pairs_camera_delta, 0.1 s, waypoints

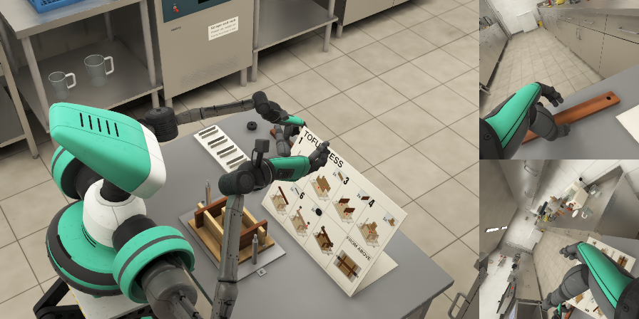R 141 -50 1313, 24 -65 72, 93 36 2, 96, tips 15 -12 123, 21 106 124, 4 106 125, -13 107 122, -28 104 102. L 201 -48 1981, 18 88 44, -85 37 -39, 45, tips 15 -17 125, 24 -77 126, 7 -76 126, -10 -40 66, -22 -39 59. Base. Camera 1409, 1 -71 -70

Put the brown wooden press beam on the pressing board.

R: position x=+1 y=+0 z=+0 | L: position x=+0 y=+7 z=+9 grip=+1 thumb thumb_x=+0 thumb_y=+0 thumb_z=+0 index index_x=+0 index_y=-1 index_z=+0 middle middle_x=+0 middle_y=+0 middle_z=+0 ring ring_x=+0 ring_y=-1 ring_z=+0 little little_x=+0 little_y=+0 little_z=-1 | base forward=+0 left=+0 turn_left=+0.0
